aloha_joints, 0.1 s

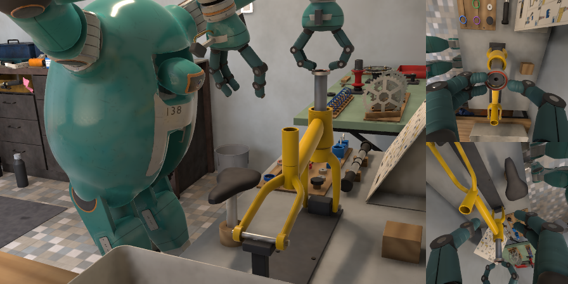R joints 105 83 -70 127 111 -71 -92, 385 -145 362, 12 33 -94, -94 34 0, 58, tips 0 -38 145, 12 37 147, -12 37 147. L joints 125 52 -93 93 -63 84 65, 472 84 362, -1 0 -100, 100 2 -1, 30, tips 0 25 130, 12 -22 131, -12 -23 131. Torso joints 463. Base. Camera 743 -920 522, -47 83 -30, 88 47 -6
[2.176, 0.906, -1.621, 1.629, -1.108, 1.458, 1.128, 0.24, 0.000, 0.025, 0.130, 0.012, -0.022, 0.131, -0.012, -0.023, 0.131, 1.832, 1.446, -1.224, 2.220, 1.944, -1.231, -1.600, 0.46, 0.000, -0.038, 0.145, 0.012, 0.037, 0.147, -0.012, 0.037, 0.147, 0.463, 0.000, 0.000, 0.000]

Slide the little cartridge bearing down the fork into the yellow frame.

[2.176, 0.906, -1.621, 1.630, -1.108, 1.458, 1.128, 0.20, 0.000, 0.023, 0.129, 0.012, -0.019, 0.130, -0.012, -0.020, 0.130, 1.832, 1.446, -1.224, 2.220, 1.944, -1.231, -1.600, 0.46, 0.000, -0.037, 0.145, 0.012, 0.037, 0.147, -0.012, 0.037, 0.147, 0.463, 0.000, 0.000, 0.000]
